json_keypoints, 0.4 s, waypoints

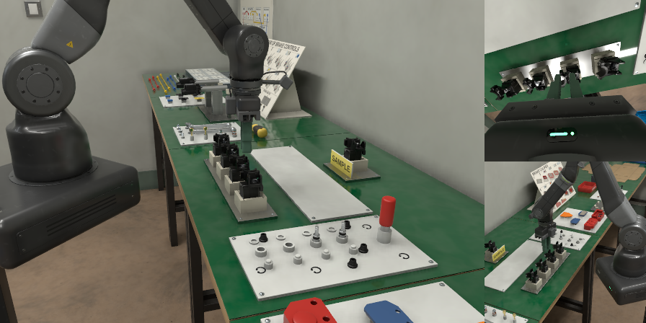R 369 -263 105, 0 1 -100, -78 -63 0, 16. Base. Camera -393 -739 406, 79 50 -35, 54 -84 0
{"arm": {"points": [369.0, -264.0, 224.8, 382.8, -251.9, 104.8, 354.9, -274.6, 104.7]}, "base": [0.0, 0.0, 0.000]}

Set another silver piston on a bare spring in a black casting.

{"arm": {"points": [291.2, -390.9, 216.9, 304.6, -379.3, 96.9, 276.7, -402.0, 96.9]}, "base": [-0.2, -0.1, 0.000]}
